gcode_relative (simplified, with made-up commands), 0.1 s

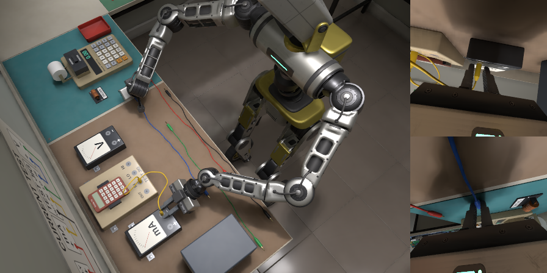R 462 -463 16, 0 -64 -77, 100 0 0, 11. L 633 90 60, 83 -10 -54, 12 99 0, 21. Base. Camera 703 400 1182, -28 -37 -89, -81 59 1

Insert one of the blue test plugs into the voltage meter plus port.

T1 G91 G1 X1.8 Y2.6 Z16.8 A-0.2 B-1.7 C-0.6 S0.0
T2 G91 G1 X-11.9 Y1.5 Z9.8 A1.1 B0.0 C0.0 S20.5
